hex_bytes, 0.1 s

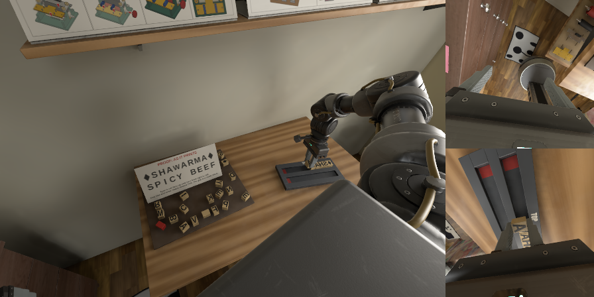R 398 682 547, 2 99 -13, -16 14 98, 29. L -483 542 9, 0 100 0, 82 0 57, 110. Base. Head -35 47. Camera 746, 0 73 68, 100 0 0

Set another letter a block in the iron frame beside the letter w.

7F980D85D800800800D3E800800800800800800000800800800800800
